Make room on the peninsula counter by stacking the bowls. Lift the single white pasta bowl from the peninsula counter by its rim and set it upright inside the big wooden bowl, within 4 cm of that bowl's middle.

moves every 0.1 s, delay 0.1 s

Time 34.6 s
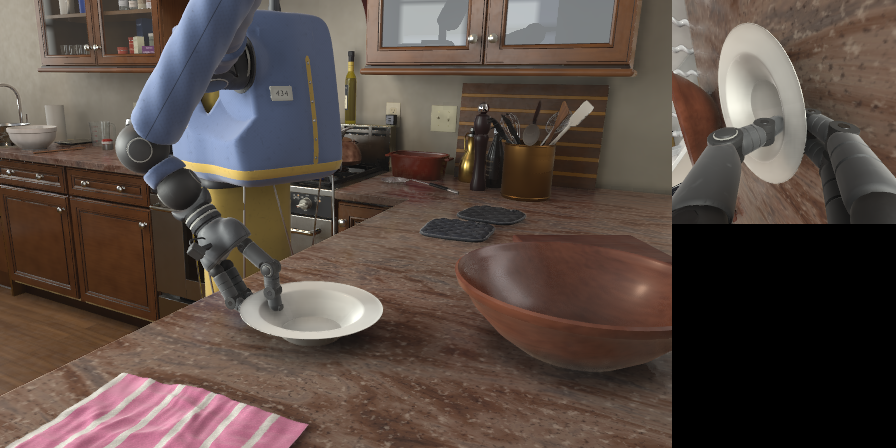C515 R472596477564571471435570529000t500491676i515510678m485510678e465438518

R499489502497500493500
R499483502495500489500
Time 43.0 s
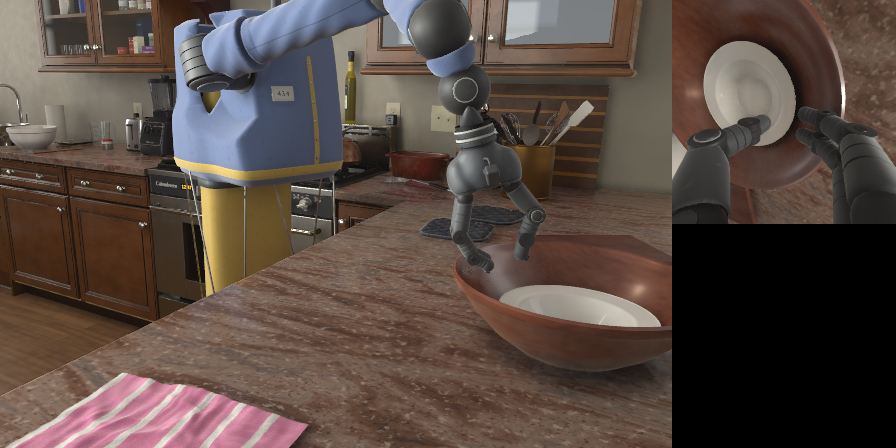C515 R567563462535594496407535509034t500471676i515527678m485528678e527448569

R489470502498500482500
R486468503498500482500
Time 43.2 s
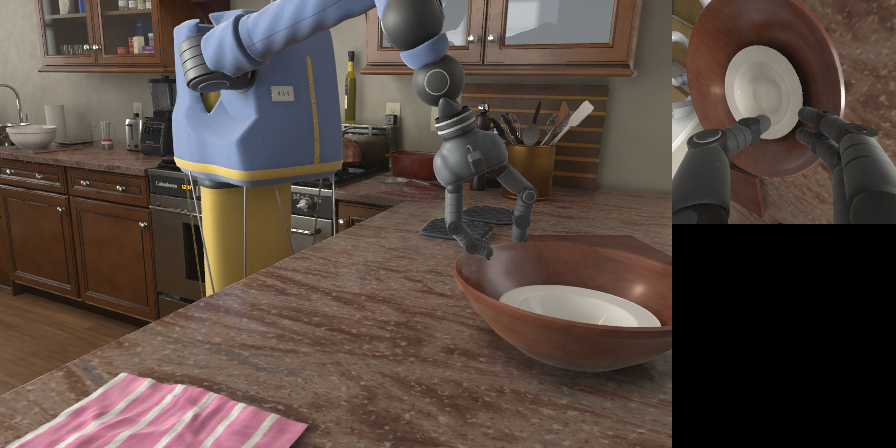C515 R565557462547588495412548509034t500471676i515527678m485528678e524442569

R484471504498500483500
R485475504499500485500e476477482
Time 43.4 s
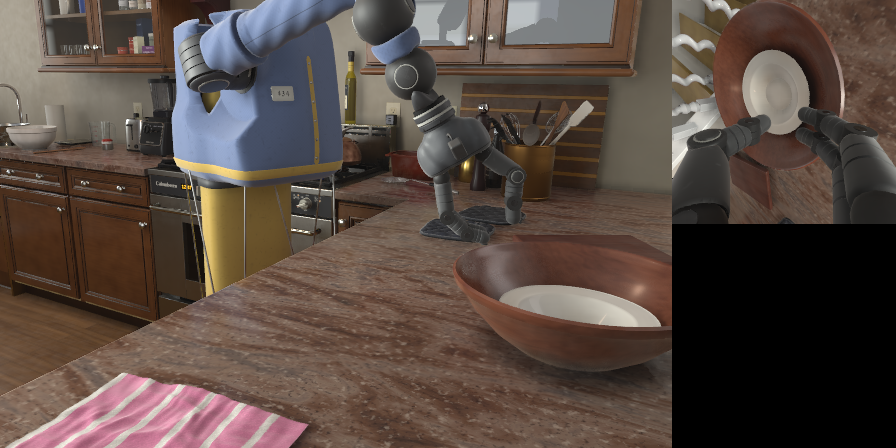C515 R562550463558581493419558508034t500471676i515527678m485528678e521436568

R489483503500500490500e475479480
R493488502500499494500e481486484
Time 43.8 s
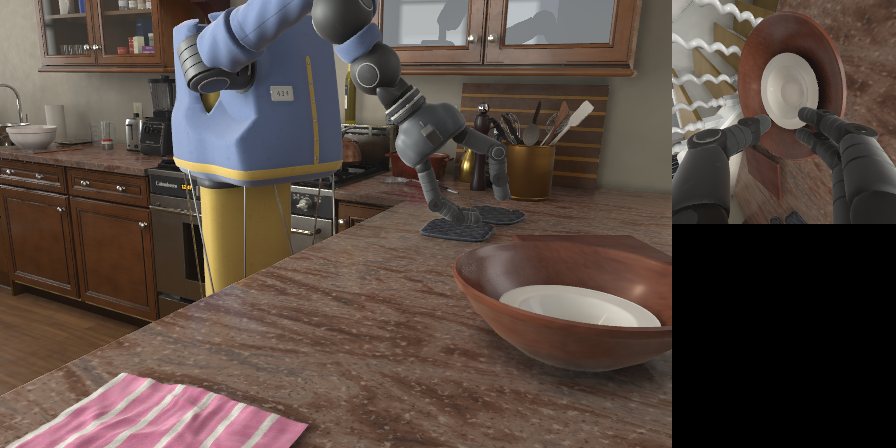C515 R558545463566574493426567507034t500471676i515527678m485528678e514429564

hold
hold
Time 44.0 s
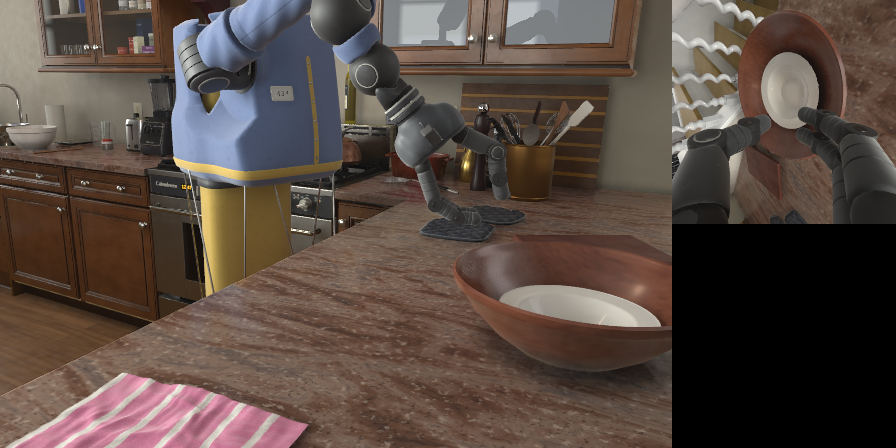C515 R558545463566575493426567507034t500471676i515527678m485528678e514429564

hold
R499498501
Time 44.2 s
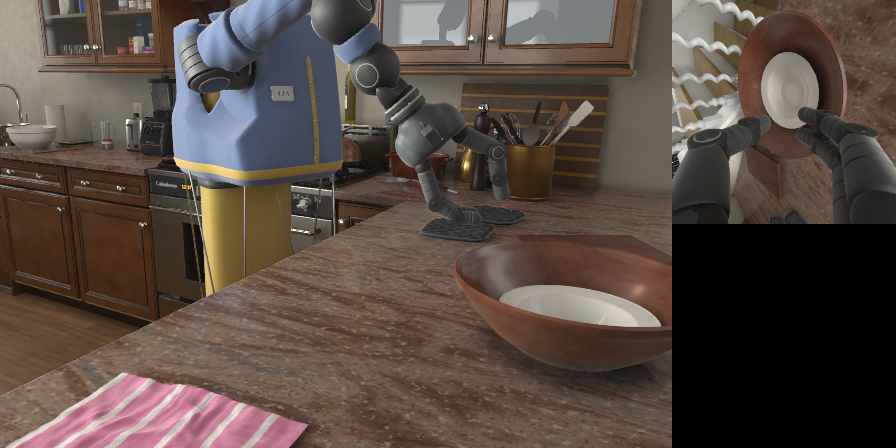C515 R558545463566575493426567507034t500471676i515527678m485528678e514429563

hold
hold
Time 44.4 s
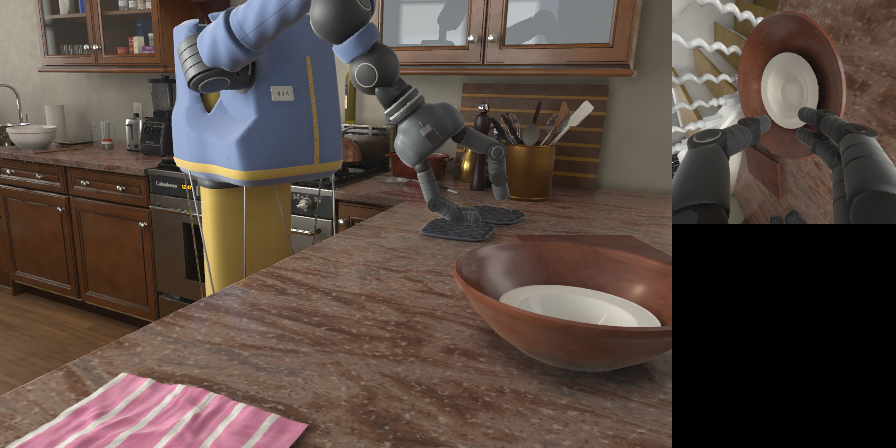C515 R558545463566575493426567507034t500471676i515527678m485528678e514429563

hold
hold
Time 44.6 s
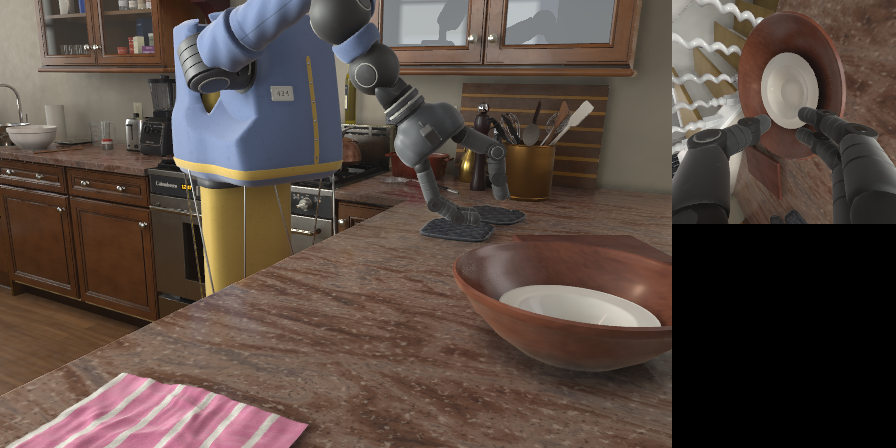C515 R558545463566575494426567507034t500471676i515527678m485528678e514429563

hold
hold
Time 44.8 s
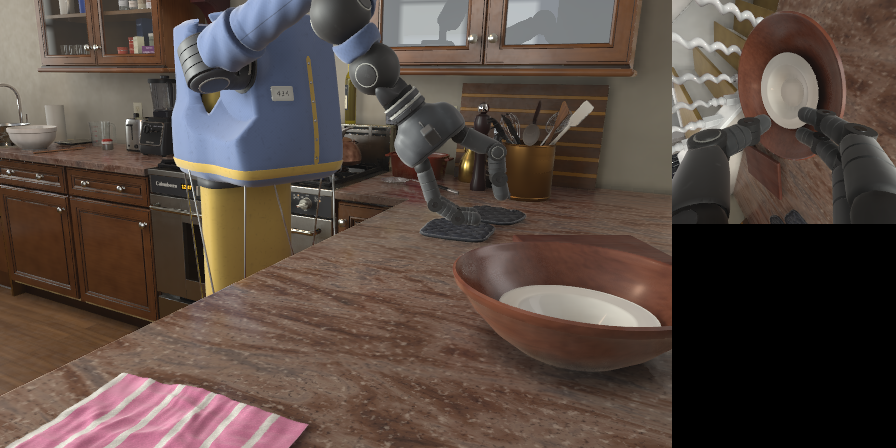C515 R558545463566575493426567507034t500471676i515527678m485528678e514429563

hold
hold
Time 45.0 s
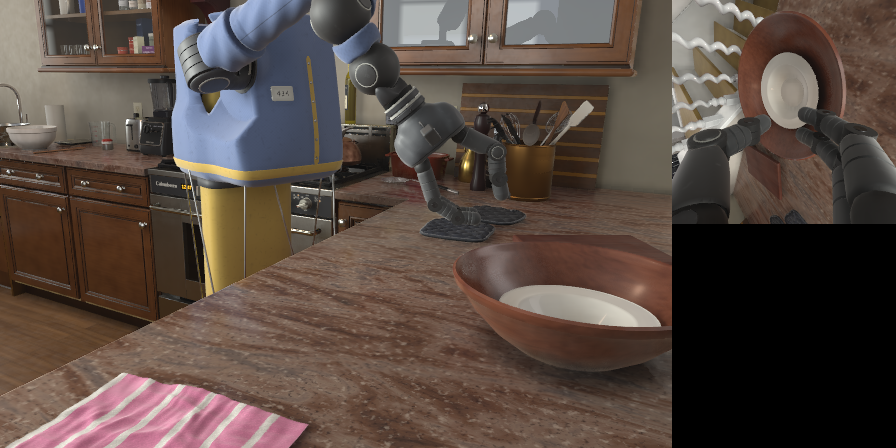C515 R558545463566575493426567507034t500471676i515527678m485528678e514429563

hold
hold
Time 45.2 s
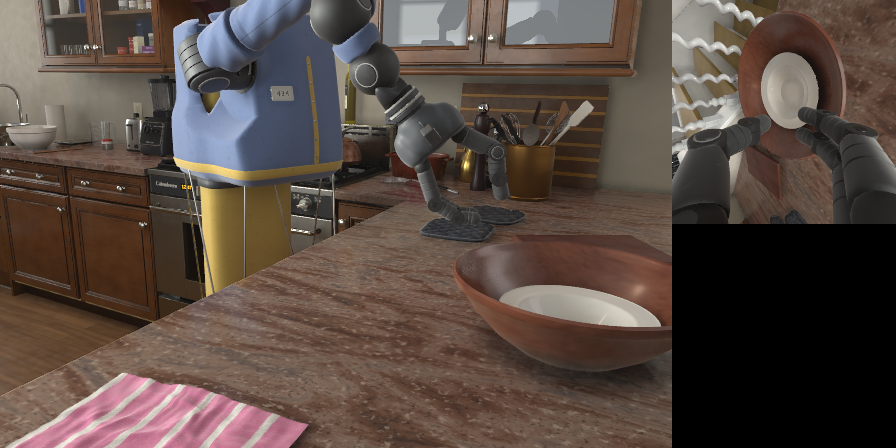C515 R558545463566575494426567507034t500471676i515527678m485528678e514429563

done
